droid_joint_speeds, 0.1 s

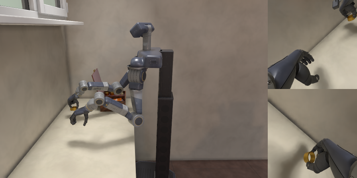R joints -15 50 -27 53 -13 -78 35, 637 -21 889, -1 -26 -97, 100 -3 0, 22, tips 15 21 125, 15 70 125, 6 45 63, -11 43 56, -22 41 51. L joints 71 10 -40 115 29 -80 -24, 448 339 932, 18 -1 -98, -98 3 -18, 49, tips 15 -15 125, 21 -79 125, 4 -79 125, -13 -80 121, -28 -82 109. Torso joints 615. Base. Camera -52 1519 1542, 11 -95 -29, -99 -12 0

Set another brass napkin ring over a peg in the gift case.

[0.00, 0.00, 0.00, 0.00, 0.00, 0.00, 0.00, 0.93, 0.000, 0.000, 0.000, 0.000, 0.000, 0.000, 0.000, 0.000, 0.000, 0.000, 0.000, 0.000, 0.000, 0.000, 0.000, 0.00, 0.00, 0.00, 0.00, 0.00, 0.00, 0.00, 0.49, 0.000, 0.000, 0.000, 0.000, 0.000, 0.000, 0.000, 0.000, 0.000, 0.000, 0.000, 0.000, 0.000, 0.000, 0.000, 0.000, 0.000, 0.000, 0.00]
